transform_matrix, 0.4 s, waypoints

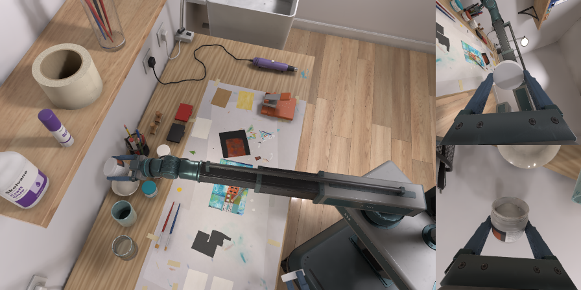R 819 -774 171, 75 -58 -32, 57 81 -14, 66. L 487 -140 248, -26 -97 0, -25 7 97, 66. Camera 741 -158 1252, -25 -41 -88, -87 50 1
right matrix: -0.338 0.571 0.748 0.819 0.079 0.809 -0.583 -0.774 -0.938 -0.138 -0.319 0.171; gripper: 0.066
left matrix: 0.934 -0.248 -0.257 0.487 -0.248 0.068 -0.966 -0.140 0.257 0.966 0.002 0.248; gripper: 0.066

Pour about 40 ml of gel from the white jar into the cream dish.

right matrix: -0.284 0.601 0.747 0.819 0.160 0.798 -0.581 -0.774 -0.945 -0.045 -0.323 0.171; gripper: 0.056
left matrix: 0.934 -0.248 -0.258 0.486 -0.248 0.069 -0.966 -0.140 0.258 0.966 0.002 0.248; gripper: 0.056
